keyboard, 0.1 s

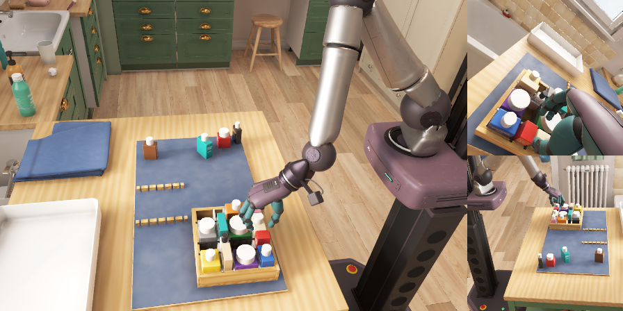R 112 749 664, -1 100 -1, -99 -1 -11, 37, tips 15 21 124, 24 73 125, 6 73 125, -10 40 66, -21 38 59. Base. Camera 872, 4 63 78, 100 -6 0

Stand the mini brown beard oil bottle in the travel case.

> a15 w16 e2 x3 thumb -1 -2 0
